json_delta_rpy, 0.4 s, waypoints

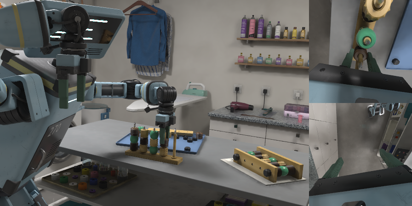R 308 -379 1193, 0 0 -100, 0 100 0, 110. L 493 261 934, 0 0 -100, 30 95 0, 38. Base. Camera 644 -1252 1338, -13 98 -15, 99 14 4

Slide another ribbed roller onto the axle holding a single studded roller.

{"right": {"position": {"x": -0.2, "y": 0.2, "z": 0.1}}, "left": {"position": {"x": 0.0, "y": 0.0, "z": -6.0}, "rotation": {"roll": -0.1, "pitch": -0.1, "yaw": 0.0}, "grip": 0.22}, "base": {"forward": -0.1, "left": 0.1, "turn_left": 0.0}}
